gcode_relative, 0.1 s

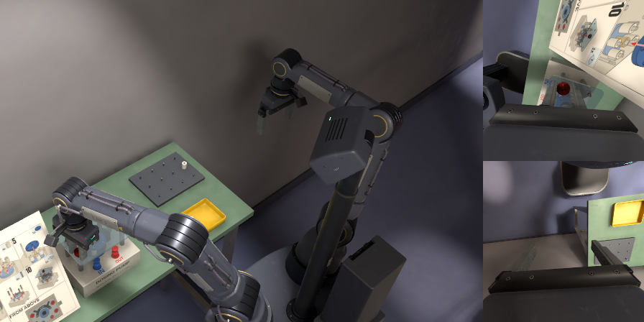R 396 -243 257, 0 0 -100, 0 100 0, 110. L 411 441 144, 0 0 -100, 96 27 0, 25. Base. Camera -464 889 1479, 46 -54 -71, -67 -73 12

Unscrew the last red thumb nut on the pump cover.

T2 G91 G1 X0.0 Y0.0 Z0.0 A0.0 B0.0 C12.5 S0.5
